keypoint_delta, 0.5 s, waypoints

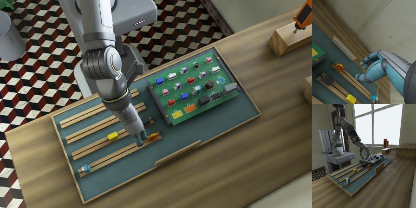R -48 668 200, 0 100 1, 45 0 -89, 25, tips 12 20 105, 20 58 105, 5 58 105. Base. Camera 796, 0 92 38, 100 -1 0

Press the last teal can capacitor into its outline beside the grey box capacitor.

R357540418502501496499501505t500500500i500500500m501500499 B500500500
